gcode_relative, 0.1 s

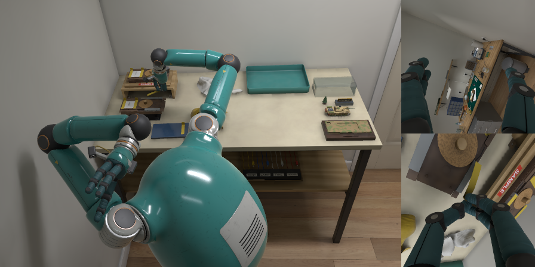R 504 -499 126, 30 -22 -93, 86 -36 36, 0, tips 0 -3 144, 12 3 146, -12 2 146. L 27 301 473, -24 96 -13, 32 -5 -95, 126, tips 0 75 145, 12 -74 147, -12 -74 147. Camera -477 577 1131, 43 -60 -68, -85 -53 -7

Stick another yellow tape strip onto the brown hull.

T1 G91 G1 X-0.7 Y0.3 Z-6.3 A0.1 B-1.5 C-1.4 S0.3
